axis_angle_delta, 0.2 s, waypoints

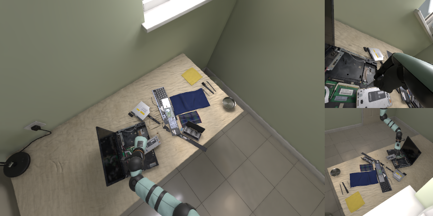R 424 20 883, 7 -5 -100, 81 -58 9, 0, tips 15 38 124, 21 53 126, 5 51 125, -12 43 55, -28 40 51. Base. Camera 246 -34 1777, 30 -22 -93, -59 -81 0

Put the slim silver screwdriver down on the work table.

position: 0.0 0.0 0.0; rotation: 0.35 -0.15 -0.93 0.1; thumb: 0.1 1.1 -0.3; index: -0.1 -1.0 -0.3; middle: 0.0 -0.3 -0.1; ring: 0.0 -0.1 0.1; little: 0.0 0.0 0.0
base: 0.0 0.0 0.0
